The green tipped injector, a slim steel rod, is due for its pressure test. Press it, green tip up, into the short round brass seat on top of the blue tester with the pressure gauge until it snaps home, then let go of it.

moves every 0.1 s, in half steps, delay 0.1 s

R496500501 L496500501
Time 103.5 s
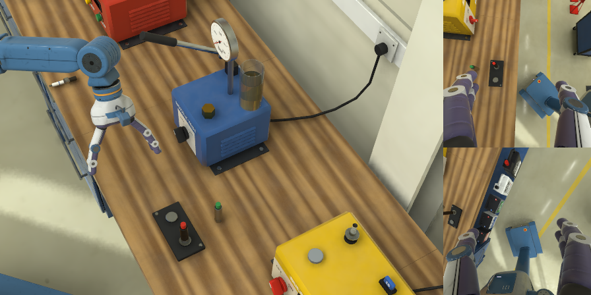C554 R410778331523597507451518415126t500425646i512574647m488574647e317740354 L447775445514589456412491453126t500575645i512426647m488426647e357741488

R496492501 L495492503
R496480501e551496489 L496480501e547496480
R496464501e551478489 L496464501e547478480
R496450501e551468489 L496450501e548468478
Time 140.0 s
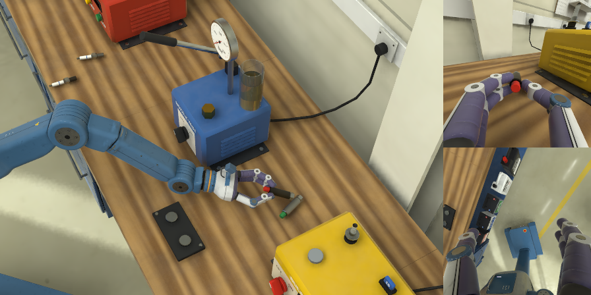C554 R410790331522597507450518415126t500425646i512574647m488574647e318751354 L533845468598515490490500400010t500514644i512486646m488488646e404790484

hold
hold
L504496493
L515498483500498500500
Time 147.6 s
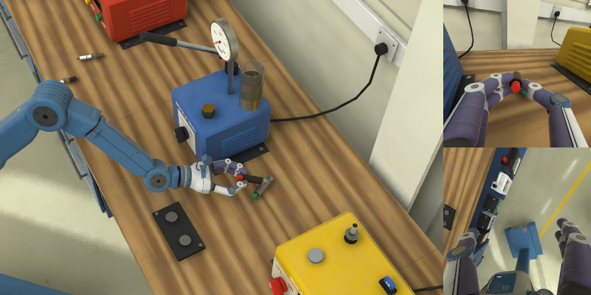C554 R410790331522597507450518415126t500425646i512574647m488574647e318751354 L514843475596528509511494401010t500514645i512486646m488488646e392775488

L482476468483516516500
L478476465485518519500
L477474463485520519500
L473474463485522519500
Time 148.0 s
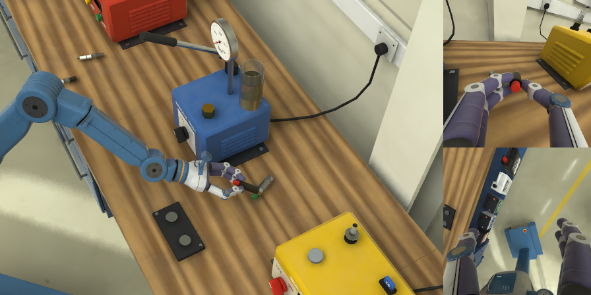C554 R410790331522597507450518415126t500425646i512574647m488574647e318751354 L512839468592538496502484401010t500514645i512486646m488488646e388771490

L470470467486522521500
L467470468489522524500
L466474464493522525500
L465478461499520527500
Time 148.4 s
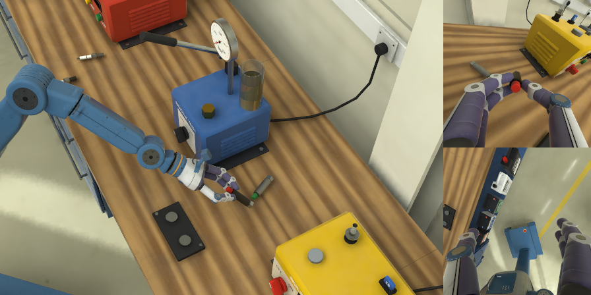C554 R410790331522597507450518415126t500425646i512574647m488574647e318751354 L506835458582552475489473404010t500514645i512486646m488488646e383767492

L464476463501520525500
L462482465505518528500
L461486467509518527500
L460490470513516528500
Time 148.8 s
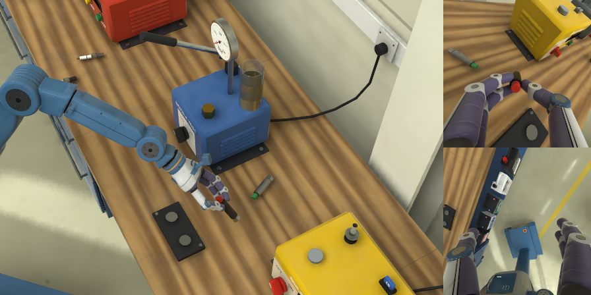C554 R410790331522597507450518415126t500425646i512574647m488574647e318751354 L499833451568565467481472406010t500514645i512486646m488488646e381765489

L460492470515514529500
L460494472519512528500
L459498474522510527500
L460500479522506527500
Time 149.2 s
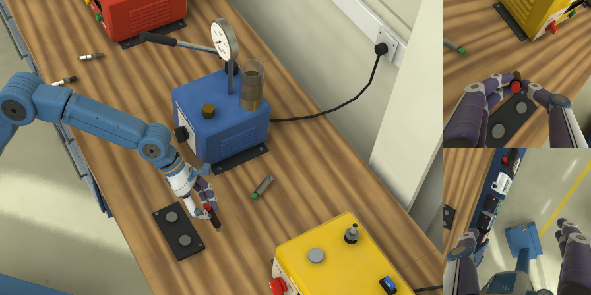C554 R410790331522597507450518415126t500425646i512574647m488574647e318751354 L491832444549581469477478405010t500514645i512486646m488488646e381764480

L462500481522504525500
L464502482523504523500
L463504484523502523500
L466504487521502520500
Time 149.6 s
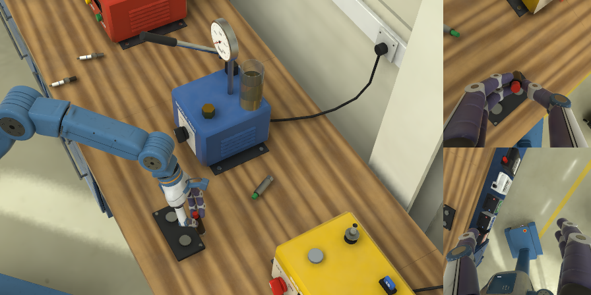C554 R410790331522597507450518415126t500425646i512574647m488574647e318751354 L484833440532593482476490403010t500514645i512486646m488488646e382765470

L470504490518500517500
L471506494515500514500
L476506498511498513500
L484502500508500508500
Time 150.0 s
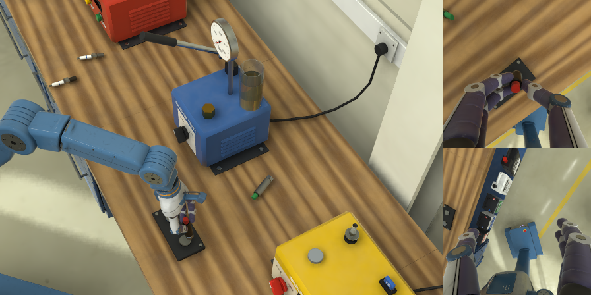C554 R410790331522597507450518415126t500425646i512574647m488574647e318751354 L478834437519598495476500403010t500514645i512486646m488488646e384767463

L492500500503500503500
hold
hold
L493496502
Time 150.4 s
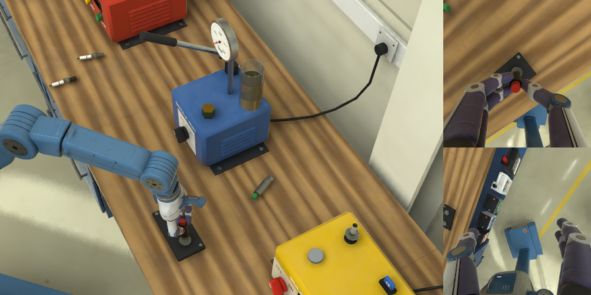C554 R410790331522597507450518415126t500425646i512574647m488574647e318751354 L476835437515599499477502403010t500514645i512486646m488488646e385769461

hold
hold
hold
hold
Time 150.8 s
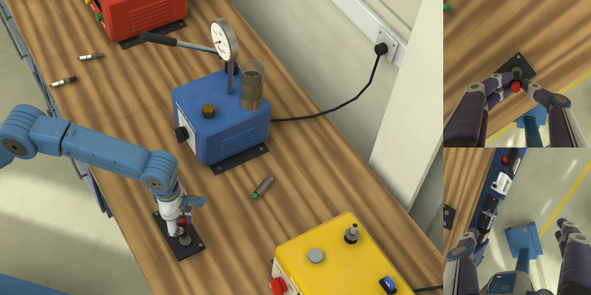C554 R410790331522597507450518415126t500425646i512574647m488574647e318751354 L476835437515599499477502403010t500514645i512486646m488488646e385769461

hold
L496500501
hold
hold
hold
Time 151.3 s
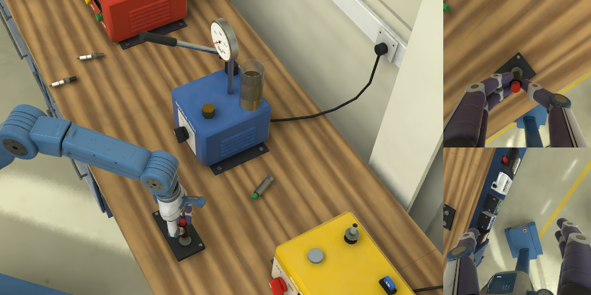C554 R410790331522597507450518415126t500425646i512574647m488574647e318751354 L476835437515599498477502403010t500514645i512486646m488488646e385769461

L494504500499500502500
L494510500499500504500
L496510501499500504500
L495508503
L493508502
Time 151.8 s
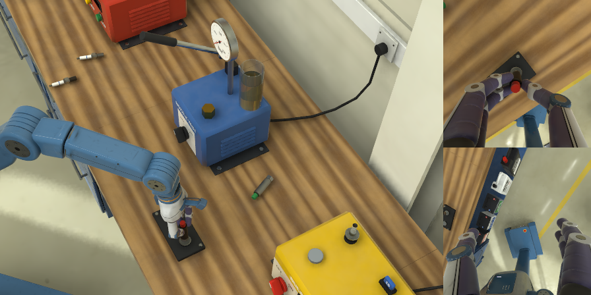C554 R410790331522597507450518415126t500425646i512574647m488574647e318751354 L476837437513599498477501403010t500514645i512486646m488488646e387770461

L493510502
L494512500
L496516501
L496520501
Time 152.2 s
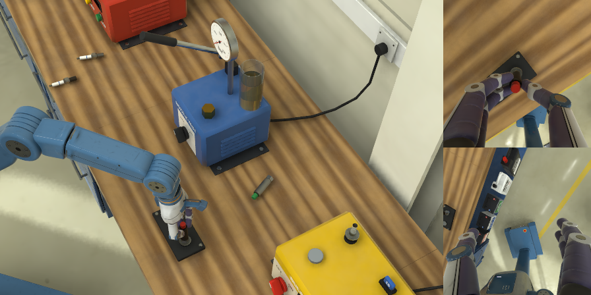C554 R410790331522597507451518415126t500425646i512574647m488574647e318751354 L476839437513599498477501403010t500514644i512486646m488488646e387770461

L495526503t500488495i500513495
Lt500486494i500514494m500506498
L496518501i500516493m500507498
L496504501t500486494
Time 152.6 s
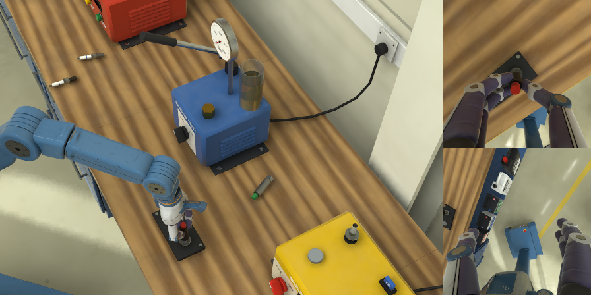C554 R410790331523597507451518415126t500425646i512574647m488574647e318751354 L476840437514599498477501403009t500514644i512486646m488489645e387770461

L496496501t500485494
L496494501i500517493
hold
Lt500486493i500516493
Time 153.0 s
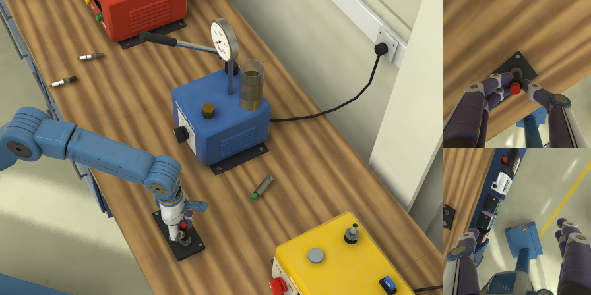C554 R410790331522597507450518415126t500425646i512574647m488574647e318751354 L476840437513599498477501403009t500514644i512486646m488489646e387770461

Lt500487494i500516494
Li500515494m500506498
Lt500488495
Lt500491496i500511495m500504498
Lt500497499i500504499m500501500
L496494501t500501500i500499500m500499500
Lt500503500i500497500m500497500
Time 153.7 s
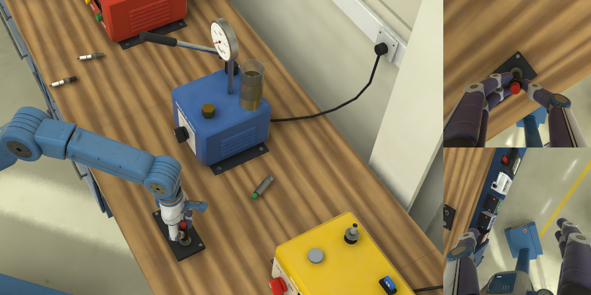C554 R410790331522597507450518415126t500425646i512574647m488574647e318751354 L476840437513599498477501403011t500514645i512485646m488488646e387770461

Lt500505500i500495500m500495500
Lt500515500i500486500m500483500
Lt500513500i500489500m500481499
L493500502m500488500
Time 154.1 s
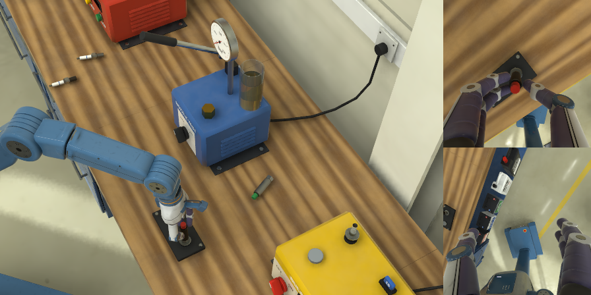C554 R410790331522597507450518415126t500425646i512574647m488574647e318751354 L476839436513599498477501403024t500521645i512478647m488481647e387770461

Lt500503500m500497500
hold
Lm500502500
R496498501
R496490501e546506490 L496490501e539534488
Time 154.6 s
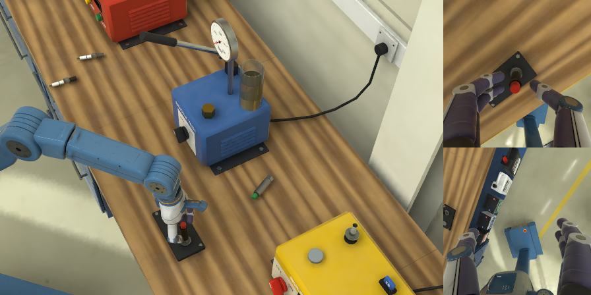C554 R410790331522597507450518415126t500425646i512574647m488574647e318751354 L476839437513599498477501403042t500530645i512471646m488470646e387770461

R496476501e546492490 L496476501e539518488
R496462501e546476490 L493460502e537504487
R495450503e549472488 L493448502e537496487
R495444503e551470489 L493444502e537496487
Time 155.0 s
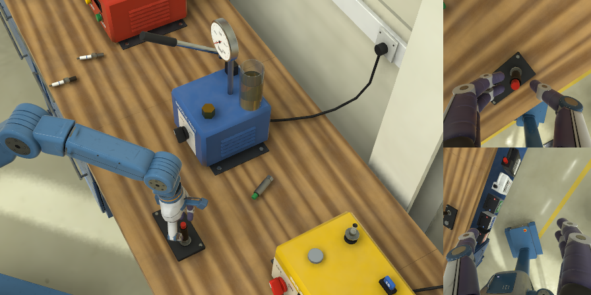C554 R410784331522597507450518415126t500425646i512574647m488574647e318744354 L476833437513599498477501403042t500530645i512471646m488471646e387764461

R496450501e551472489 L493450502e539498488
R496456501e549472488 L495456503e539498488
R496458501e549474488 L496458501e541502486
R496458501e549472488 L496460501e541502486
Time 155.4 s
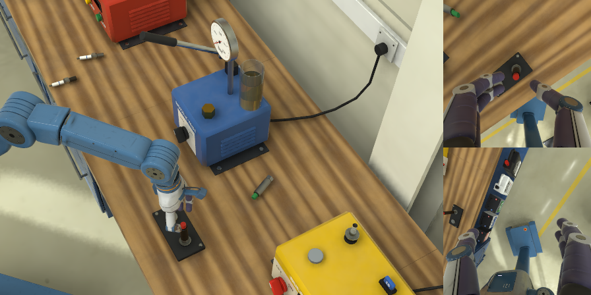C554 R410775331522597507450518415126t500425646i512574647m488574647e318738354 L476824437513599498477501403042t500530645i512471646m488471646e386757461

R496460501e549472488 L493460502e539500486
R496458501e549472488 L493458502e539500488
R496464501e549472488 L493462502e541500486
R495480503e547482488 L493480502e541512486
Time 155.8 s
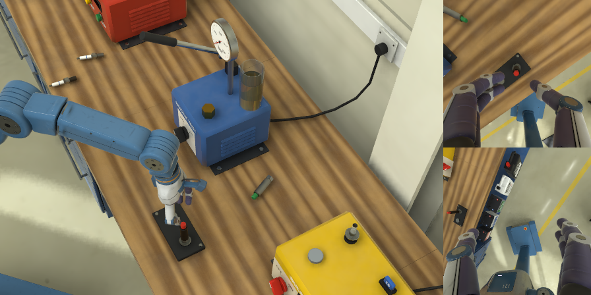C554 R410766331522597507450518415126t500425646i512574647m488574647e318729354 L476816437513599498477501403042t500530645i512471646m488471646e386748461

hold
R496498501
hold
L496496501
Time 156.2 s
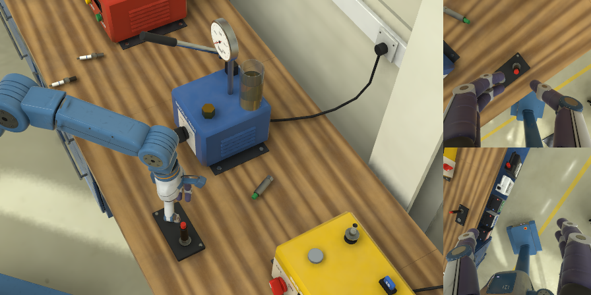C554 R410764331522597507451518415126t500425646i512574647m488574647e317725354 L476814437513599498477501403042t500530645i512471646m488471646e386744461

hold
L498500506501498498500t500502500i500498500m500498500
L508504515502496494500
L524512527503490488500
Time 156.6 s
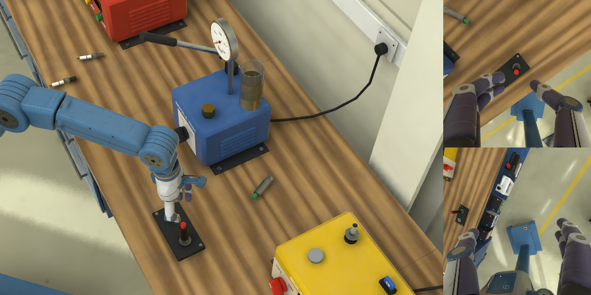C554 R410763331522597507451518415126t500425646i512574647m488574647e317725354 L477813437513599498477501403042t500530645i512471646m488471646e387744461

L539520540503484482500
L551528549502480478500
L559534558503476474500
L560540560506476471500
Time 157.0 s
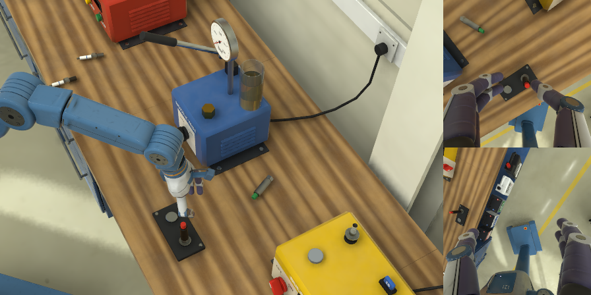C554 R410763331522597507451518415126t500425646i512574647m488574647e317725354 L485818444524597502487505401045t500532645i512469646m488469646e389746464

L560542560506476471500
L559546558506474471500
L559550558504474470500
L557556557504474470500
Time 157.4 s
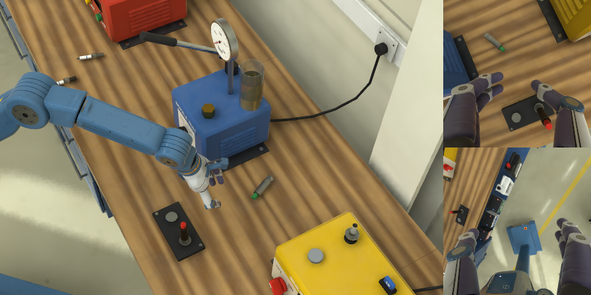C554 R410763331522597507451518415126t500425646i512574647m488574647e317725354 L501828458543589512509509401045t500532645i512469646m488469646e396753469

L554556554506474471500
L546556550505476472500
L540550544505480474500
L532542536504482478500
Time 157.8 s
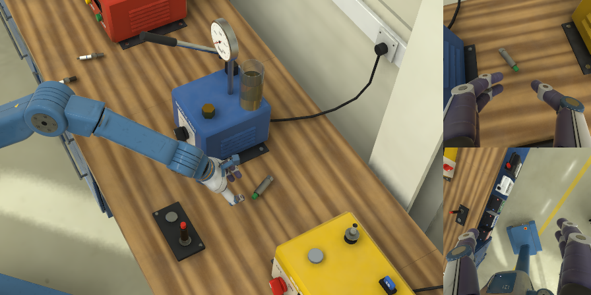C554 R410763331522597507451518415126t500425646i512574647m488574647e317725354 L512839467555581522526508404045t500532645i512469646m488469646e402760470

L523532529505486483500
L513522522504490486500
L502510515503494490500
L495504509
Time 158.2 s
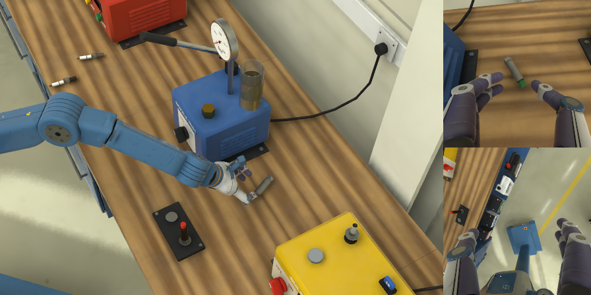C554 R410763331522597507451518415126t500425646i512574647m488574647e317725354 L520846473561573529536507407045t500532645i512469646m488469646e406768470

L492500506501498498500
hold
hold
hold
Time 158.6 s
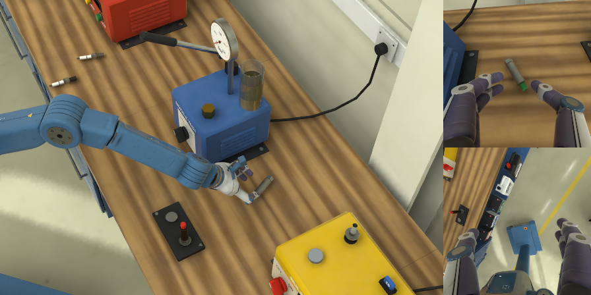C554 R410763331522597507450518415126t500425646i512574647m488574647e317725354 L520847474562572530537506407045t500532645i512469646m488469646e407770470

hold
hold
hold
L489496503
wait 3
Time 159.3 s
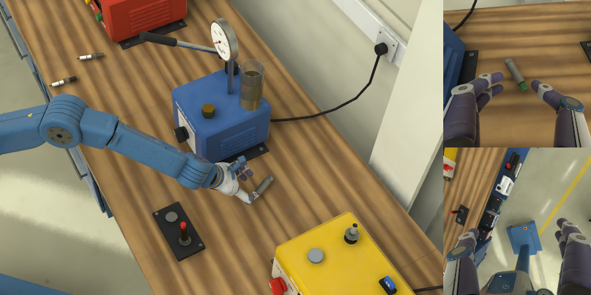C554 R410763331522597507450518415126t500425646i512574647m488574647e317725354 L520847474562572530537506407045t500532645i512469646m488469646e407769470

L497504510t500498500i500502500m500502500
L506514514t500491499i500508499m500508499
L514524516t500497500i500503500m500503500
L516530517t500489497i500509498m500509498
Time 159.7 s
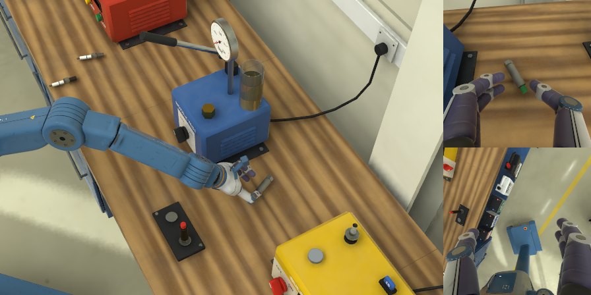C554 R410763331522597507451518415126t500425646i512574647m488574647e317725354 L523849475562572530537506407037t500527645i512473646m488473646e408772470

L510528515501498498500t500502501i500499501m500499501
L502524515m500498501
L493514511i500496501
hold
